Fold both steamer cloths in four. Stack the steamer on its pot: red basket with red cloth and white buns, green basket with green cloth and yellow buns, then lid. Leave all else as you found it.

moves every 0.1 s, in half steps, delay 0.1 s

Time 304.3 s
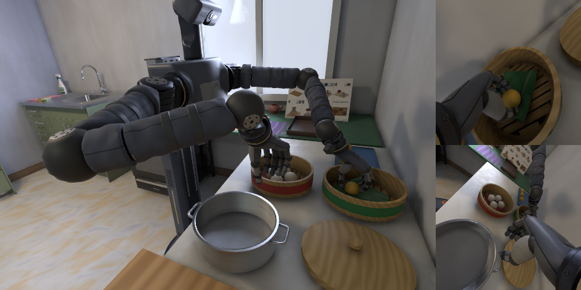C523 R524574373500600500562500579035t515522624i521572625m504572625r488573622l472574609e435537339 L609620415500600500413500549041t516482624i521426625m504426626r488431622l472429609e594537500

hold
Lt500497500m500501500r500501500l500501500
hold
hold
hold
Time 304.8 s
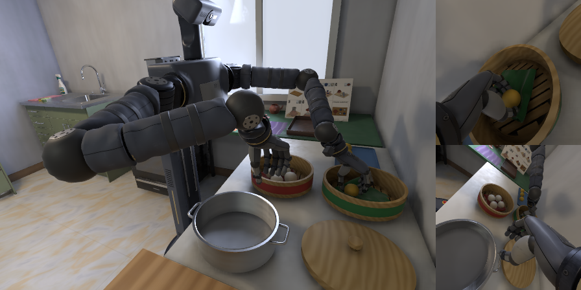C523 R524574373500600500562500579035t515522624i521572625m504572625r488573622l472574609e435537339 L609621415500600500413500549041t516482624i521426625m504427626r488432622l472430609e594537500

L500500500500498500500
hold
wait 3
L502500499
Li500503500m500502500
L500500500t500498500i500501500m500500499r500498500l500498500
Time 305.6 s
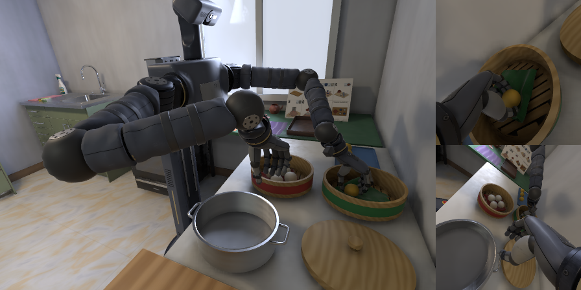C523 R524574373500600500562500579035t515522624i521572625m504572625r488573622l472574609e435537339 L609621415500600500412500548041t516482624i521426625m504427626r488432622l472430609e594537500

Lt499500500i500498500m500497500r500493500l500493500
Lt499502500i500496500m500496500r500490500l500490500
Lm500496500
hold
Lt500503500i500497500m500497500r500496500l500497500
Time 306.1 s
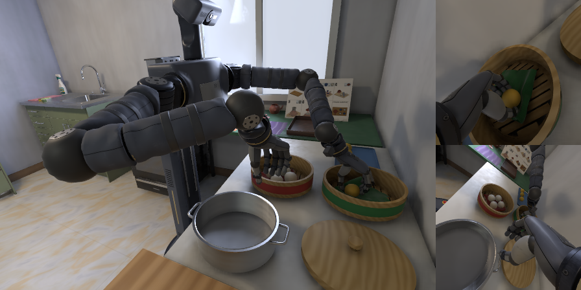C523 R524574373500600500562500579035t515522624i521572625m504572625r488573622l472574609e435537339 L609621415500600500412500548046t515484624i521423625m504423625r488423622l472420609e594538500

L500498500t500506500i500494500m500494500r500494500l501495500
L500494500t500503500i500497500m500497500r500497500l500497500
L500480500t500505500i500495500m500495500r500495500l501497500
L500466500l500497500
L500452500t500504500i500496500m500496500
